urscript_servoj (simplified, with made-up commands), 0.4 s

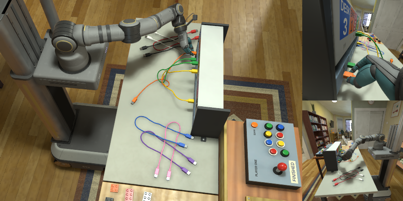R joints -8 89 66 56 64 -99 -5, 583 184 90, 60 -9 -80, -15 -99 0, 1, tips 9 30 103, 13 51 106, 5 38 53. Torso joints 582. Base. Camera 491 -824 1262, -6 51 -86, 99 12 0
servoj([-0.1318, 1.5450, 1.1466, 0.9712, 1.1133, -1.7313, -0.0846])
rq_move(251)
set_thumb([0.009, 0.030, 0.103])
set_index([0.013, 0.051, 0.106])
set_middle([0.005, 0.038, 0.053])
set_torso([0.582])
set_base([0.000, 0.000, 0.0000])

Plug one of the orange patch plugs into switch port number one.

servoj([-0.2493, 1.5945, 1.1433, 0.7186, 1.1165, -1.7049, -0.1680])
rq_move(255)
set_thumb([0.016, 0.061, 0.087])
set_index([0.020, 0.017, 0.086])
